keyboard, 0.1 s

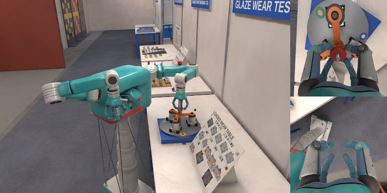R -175 564 1089, 0 100 0, -92 0 -40, 38, tips 0 -26 123, 26 0 123, 0 26 123, -25 0 123. L 215 710 1477, 0 100 2, 30 -2 95, 43, tips 0 28 123, 29 0 124, 0 -28 123, -27 0 123. Base. Camera 897, -2 38 92, 100 4 0

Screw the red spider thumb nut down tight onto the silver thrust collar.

R> x1 L> z5 index 1 0 -1 middle 0 -2 0 ring -2 0 0
